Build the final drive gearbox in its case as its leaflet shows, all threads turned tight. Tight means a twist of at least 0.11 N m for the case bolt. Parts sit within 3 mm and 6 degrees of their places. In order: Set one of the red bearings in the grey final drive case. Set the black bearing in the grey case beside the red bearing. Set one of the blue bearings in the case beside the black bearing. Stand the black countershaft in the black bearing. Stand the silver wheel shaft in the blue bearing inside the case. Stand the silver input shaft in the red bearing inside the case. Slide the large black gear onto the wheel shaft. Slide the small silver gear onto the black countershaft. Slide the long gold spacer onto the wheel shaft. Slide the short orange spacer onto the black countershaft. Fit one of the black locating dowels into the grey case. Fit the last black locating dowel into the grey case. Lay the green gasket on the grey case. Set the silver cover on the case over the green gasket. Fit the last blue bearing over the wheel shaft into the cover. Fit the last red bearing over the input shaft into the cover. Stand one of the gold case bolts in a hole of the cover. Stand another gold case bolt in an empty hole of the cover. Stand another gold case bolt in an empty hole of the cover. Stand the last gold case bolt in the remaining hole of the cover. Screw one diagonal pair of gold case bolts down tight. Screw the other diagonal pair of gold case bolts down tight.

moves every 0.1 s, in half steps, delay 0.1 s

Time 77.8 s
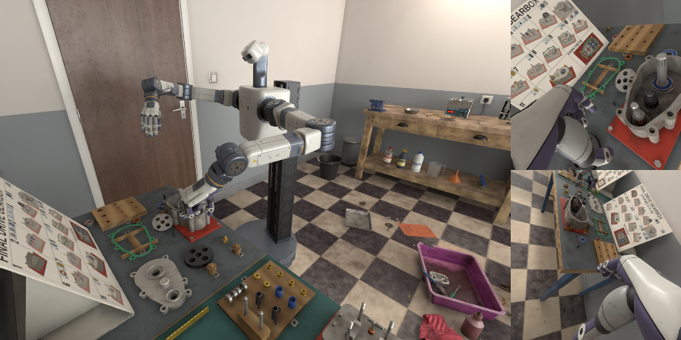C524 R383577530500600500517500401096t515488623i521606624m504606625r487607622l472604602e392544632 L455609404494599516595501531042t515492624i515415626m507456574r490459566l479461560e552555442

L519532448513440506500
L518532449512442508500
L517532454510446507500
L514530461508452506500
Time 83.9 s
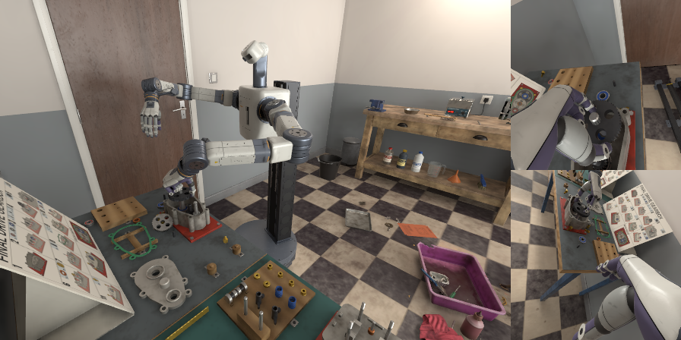C524 R383577530500600500517501401096t515488623i521606624m504606625r487607622l472604602e392544632 L436609438507595530597501474033t515485624i515419626m507455563r490457555l478458550e533563438

L500534500
L500534500
L499532502
L499526502
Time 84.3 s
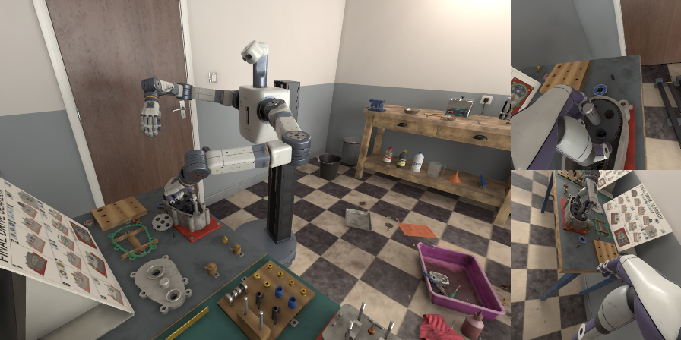C524 R383577530500600500517501401096t515488623i521606624m504606625r487607622l472604602e392544632 L436617438507595530597501474033t515485624i515419626m507455563r490457555l478458550e533565438

L500518500
L502512501
hold
hold
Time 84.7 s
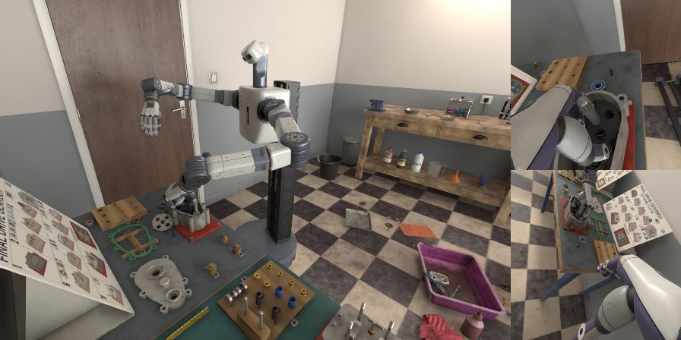C524 R383577530500600500517501401096t515488623i521606624m504606625r487607622l472604602e392544632 L436621438507595530597501474033t515485624i515419626m507455563r490457555l478458550e532567439

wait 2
L500500500t502484498i502516498
Lt501495500i501506500
Lt500501500i500499500
Lt500503500i500497500
